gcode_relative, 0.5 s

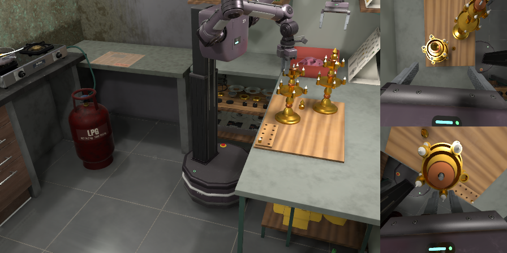R 456 -109 1079, 0 0 -100, 81 -59 0, 24. L 569 207 1235, 6 -35 -93, -99 -17 0, 110. Base. Camera 1072 -1711 1763, -52 68 -51, 81 59 -4

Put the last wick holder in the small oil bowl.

T1 G91 G1 X-0.1 Y-14.1 Z42.8 A0.9 B-0.2 C2.0 S27.7
